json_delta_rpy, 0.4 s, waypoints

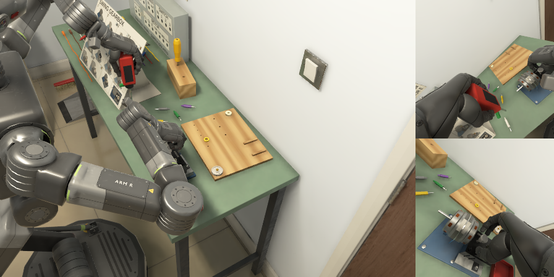R 398 -93 104, 0 0 -100, 100 1 0, 34, tips 15 23 125, 24 71 125, 6 71 126, -10 40 66, -22 39 59. L 365 117 284, 0 0 -100, -99 17 0, 36, tips 15 -20 124, 22 -70 125, 4 -71 125, -12 -68 121, -27 -67 109. Base. Camera 84 -839 992, 36 59 -72, 86 -50 3

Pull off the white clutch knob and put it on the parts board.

{"right": {"position": {"x": -0.2, "y": 0.0, "z": 0.0}, "grip": 0.31, "thumb": {"thumb_x": 0.0, "thumb_y": 4.0, "thumb_z": 0.0}, "index": {"index_x": 0.0, "index_y": -3.0, "index_z": 0.0}, "middle": {"middle_x": 0.0, "middle_y": -3.0, "middle_z": 0.0}, "ring": {"ring_x": -0.1, "ring_y": -0.2, "ring_z": -0.3}, "little": {"little_x": 0.2, "little_y": 0.0, "little_z": 0.0}}, "left": {"position": {"x": -0.3, "y": -0.1, "z": 1.1}, "grip": 0.21, "thumb": {"thumb_x": 3.0, "thumb_y": -39.0, "thumb_z": -13.0}, "index": {"index_x": -1.2, "index_y": 21.1, "index_z": -6.3}, "middle": {"middle_x": 0.2, "middle_y": 12.9, "middle_z": -4.9}, "ring": {"ring_x": 0.3, "ring_y": 5.0, "ring_z": -1.1}, "little": {"little_x": 0.1, "little_y": 0.1, "little_z": 0.0}}, "base": {"forward": -0.1, "left": 0.2, "turn_left": 0.0}}
